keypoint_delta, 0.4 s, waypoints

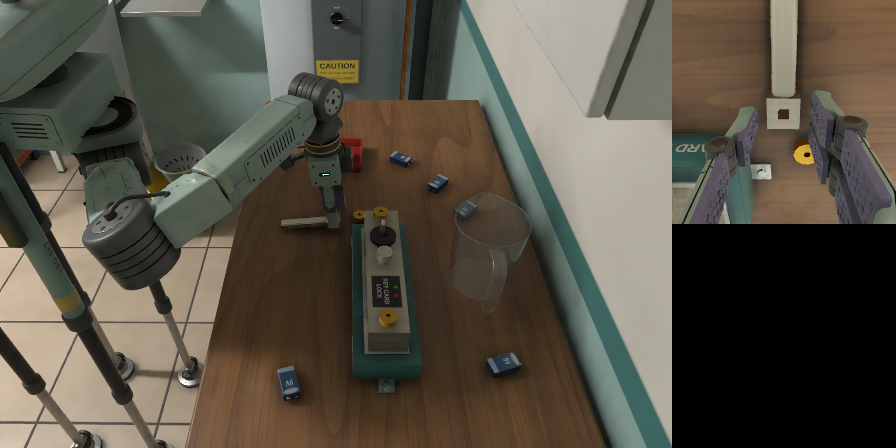R -16 658 745, 10 100 0, 2 0 100, 40. Base. Camera 702, -1 68 73, 100 2 0

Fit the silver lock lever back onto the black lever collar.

R498519500506499524505499476
